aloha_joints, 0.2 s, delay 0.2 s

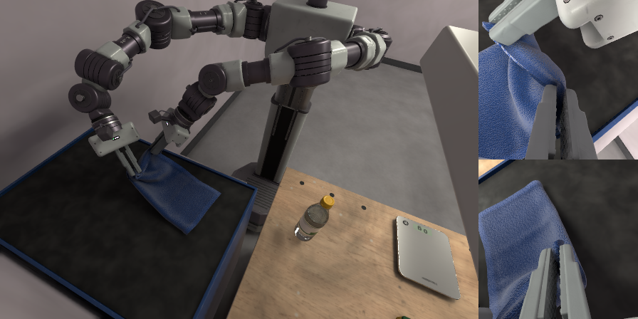R joints 96 38 -115 49 -37 50 -121, 706 -270 101, 28 65 -71, 92 -40 0, 7. L joints 100 -20 -114 62 -37 -10 -47, 616 -292 101, 50 -48 -72, -69 -72 0, 7. Torso joints 804. Camera 934 97 613, -62 -21 -76, -41 91 9
[1.739, -0.353, -1.987, 1.079, -0.640, -0.174, -0.817, 0.07, 1.679, 0.668, -2.015, 0.862, -0.651, 0.864, -2.119, 0.07, 0.804]

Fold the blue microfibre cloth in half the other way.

[1.677, -0.371, -1.955, 0.994, -0.461, -0.147, -1.044, 0.04, 1.714, 0.690, -2.096, 0.745, -0.649, 0.993, -2.148, 0.04, 0.805]
